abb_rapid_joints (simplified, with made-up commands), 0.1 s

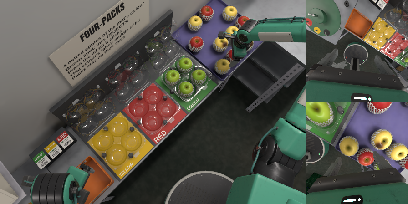R joints 16 123 -62 106 118 -40 -41, 291 -709 113, 8 -3 -100, 38 -92 6, 94. L joints 113 25 -87 88 -69 103 -113, 575 73 406, 0 0 -100, 0 -100 0, 110. Torso joints 677. Base. Camera 380 -12 1193, 13 -29 -95, -92 -40 0
T_ROB_R: MoveAbsJ [15.6,122.7,-62.1,105.8,118.1,-39.9,-41.0], v10, fine, tool0;
T_ROB_R: g_MoveTo 94.0;
T_ROB_L: MoveAbsJ [112.9,24.6,-87.0,88.4,-69.2,102.7,-113.3], v10, fine, tool0;
T_ROB_L: g_MoveTo 110.0;
Set_torso [677.2];
Set_base [0.0,0.0,0.0];

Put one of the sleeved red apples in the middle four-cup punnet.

T_ROB_R: MoveAbsJ [19.4,122.5,-67.7,101.9,120.3,-40.5,-47.5], v300, fine, tool0;
T_ROB_L: MoveAbsJ [112.8,24.5,-87.0,88.3,-69.2,102.7,-113.3], v10, fine, tool0;
Set_base [0.0,-0.1,0.0];
